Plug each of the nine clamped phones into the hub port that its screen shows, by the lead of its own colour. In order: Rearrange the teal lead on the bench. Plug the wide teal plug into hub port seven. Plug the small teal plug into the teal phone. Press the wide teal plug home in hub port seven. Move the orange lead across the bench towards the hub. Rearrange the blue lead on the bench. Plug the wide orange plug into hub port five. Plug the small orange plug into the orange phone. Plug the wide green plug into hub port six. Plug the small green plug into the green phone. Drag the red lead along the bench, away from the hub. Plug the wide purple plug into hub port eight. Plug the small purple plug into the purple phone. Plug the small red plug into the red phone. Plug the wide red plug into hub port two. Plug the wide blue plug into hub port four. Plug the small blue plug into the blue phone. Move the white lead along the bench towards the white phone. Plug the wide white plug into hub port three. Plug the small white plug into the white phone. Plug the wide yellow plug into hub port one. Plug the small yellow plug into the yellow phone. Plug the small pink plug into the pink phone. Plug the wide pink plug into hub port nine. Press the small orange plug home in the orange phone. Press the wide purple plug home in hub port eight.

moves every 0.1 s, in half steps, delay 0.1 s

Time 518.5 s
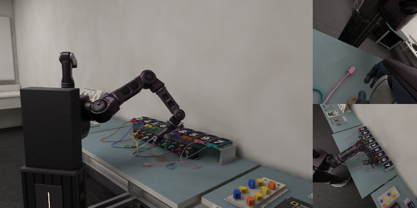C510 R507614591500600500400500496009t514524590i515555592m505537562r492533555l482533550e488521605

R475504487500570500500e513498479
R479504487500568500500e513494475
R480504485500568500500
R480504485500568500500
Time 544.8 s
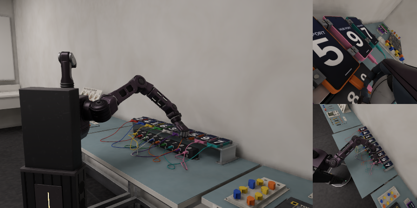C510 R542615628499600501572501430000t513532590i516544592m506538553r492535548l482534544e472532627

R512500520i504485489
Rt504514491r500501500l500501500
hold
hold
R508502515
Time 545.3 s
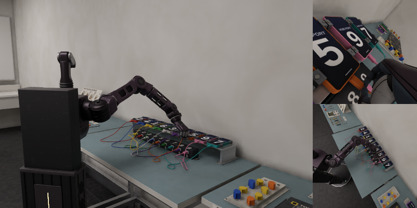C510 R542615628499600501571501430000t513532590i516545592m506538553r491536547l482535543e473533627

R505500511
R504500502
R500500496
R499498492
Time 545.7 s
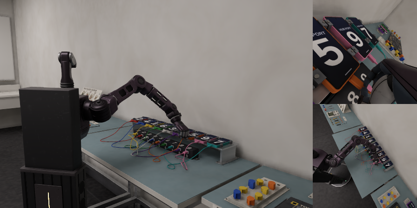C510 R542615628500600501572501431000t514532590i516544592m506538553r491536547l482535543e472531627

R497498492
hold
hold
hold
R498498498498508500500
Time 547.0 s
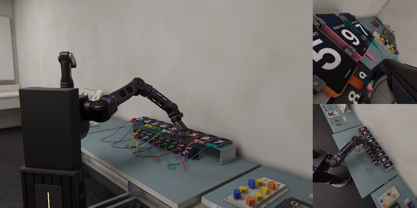C510 R542615628499600500563501422000t513532590i516544592m506538553r491536547l482535543e472536629

hold
R508500513
R503498508
R500498504
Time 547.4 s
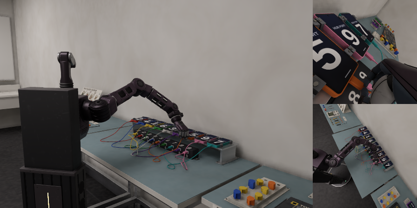C510 R542615628499600500563501422000t513532590i516544592m506538553r491536547l482535543e471536629

R496498501
R492498499
R490498497
hold
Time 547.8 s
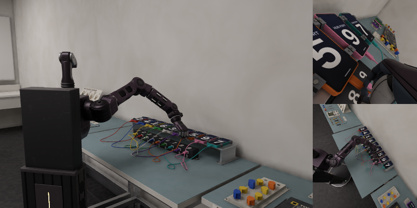C510 R541615628500600501563501423000t514531590i516544592m506538553r491536547l482535543e470534629

Rt502514493i503487491
Rt502515492i503485490
hold
Rt502515491
Ri503485489
R497498496
R498498498t501511494i502491493m500499502r500500501l500499501
R502498498t500501498i500502498m500498506r500498503l501498504
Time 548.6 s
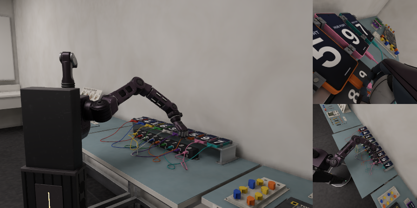C510 R541615628500600501563501423000t515531590i516543592m506538553r491536547l482535543e470534629

Rt500494500i499510499m499499506r500498507l501498506
R498494498t501493501i499511500
R485476488500502498500t501492501i499510501m500500502
R469458474500504498500t500496500i499504500m500500502r500500502l500500502
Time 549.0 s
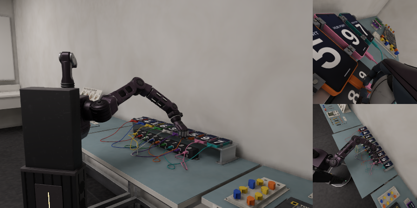C510 R541614628500600500563501423006t515526591i515553591m505537559r492534554l482533549e469532629

R447468457502508496500t500499500i499500500m500500504l500500501
R436490446502510496500i500499500m500500503r500500501
R447516455502508496500t500501500i500499500
R467530474500506498500
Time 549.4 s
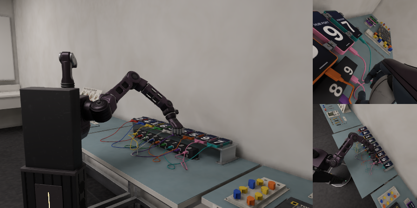C510 R530609619503600502559500419009t515524591i514555592m505536562r492534555l482533550e461525630

R485524488
hold
R496500498
hold
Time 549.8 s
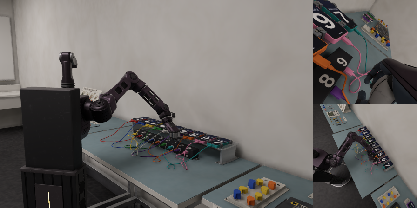C510 R528614617503600502557500418008t515525590i514555592m505536562r492534555l482533550e460526631

R498500500
R500514504500502502500
R499530506500504502500
R501542508498506502500
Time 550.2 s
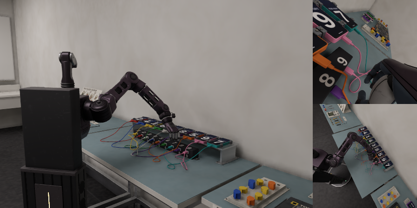C510 R528616617502600502557500418008t515525590i515555592m505536562r492534555l482533550e461529632

R501548508498506504500
R501546506
R500540504500504502500
R498532502
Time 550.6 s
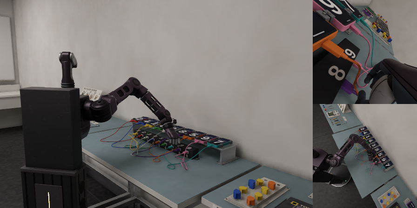C510 R528626619500600500554500416008t515525590i515555592m505536562r492534555l482533550e465538633

R498524500
R498514500
hold
hold
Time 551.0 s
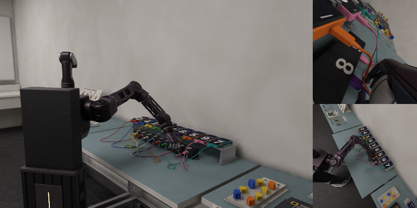C510 R528631619500600500553500415008t515525590i515555592m505536562r492534555l482533550e465541634

hold
Rt500504500i501495500
hold
Ri501495500
Rt500502500i500495500
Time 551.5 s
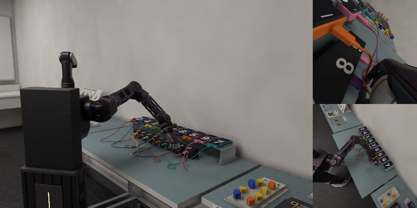C510 R528631619500600500553500415003t515528591i515550592m505536562r492534555l482533550e465541634

R498498498i500495500
Rt500497500i500495500
Ri501495500
Rt501504498i501496498m500500499l500500499
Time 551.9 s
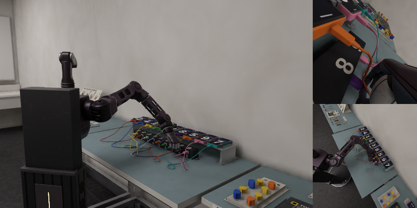C510 R528630619500600500553500415002t514526591i516545592m505536562r492534555l482533550e465541634

Rt501509497i501494496m500500497r500500497l500500498
Rt501509497l501500498
Rm500500497l501500498
Rt501506498i501494497m500500497r500500498l501501498
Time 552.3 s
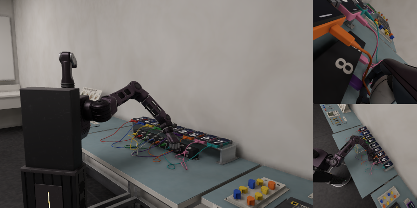C510 R528630619500600500553500415000t515530590i516544591m505536559r492534553l482533548e466541634

Rt501507497r500500498
Rm500500497r500500498l500500498
hold
R500498498500496500500t501510495i502491494m500500497r500500498l500500498
R504498499500492500500i502490494r500500498
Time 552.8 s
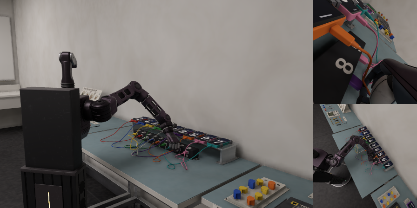C510 R528630619500600500553500415000t514530590i516544592m506536556r492534550l482533546e465540634

R506498499500488500500t501511494i502490493m500501498l500501498
R508496499500486498500t502512494i502489493r500501499
R510498501500490498500i502488492
R509498505t503513493
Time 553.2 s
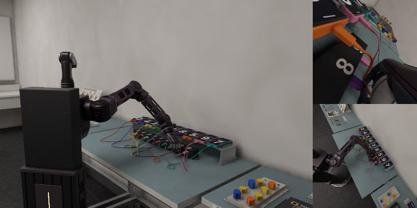C510 R529630618500600500560500420000t513531590i516544592m506537553r492534548l482534544e466540634

R509500511502498500500t503513493i502487491m500500501r500501500
R510500513t504514492i503486490l500500501
R510500515t504515492i503485489
Rt505515491m500500501
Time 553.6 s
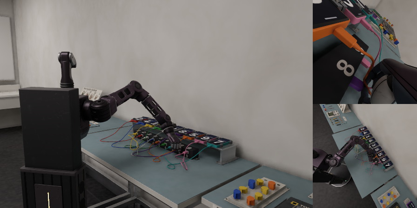C510 R530630618500600500561500421000t512531590i516544592m506537554r492535548l482534544e467540633

Rt505516491i504484488
hold
Rt505517490i504483487
Rt505517489i504482486
